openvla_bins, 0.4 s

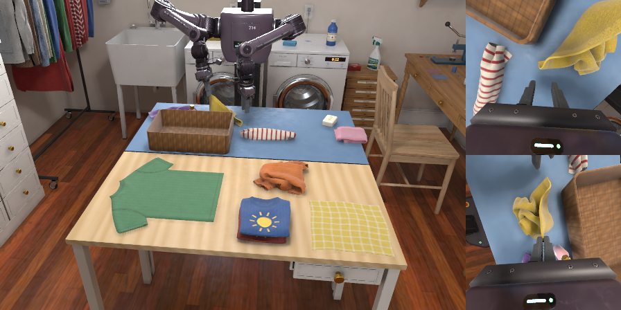R -118 -305 1928, 20 92 33, -24 37 -90, 2. L 61 -226 1897, 0 86 51, -32 -48 81, 32. Base. Camera 870, 0 -86 -51

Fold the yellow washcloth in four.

128 128 128 128 128 128 9 108 139 132 114 127 120 92 128 128 128
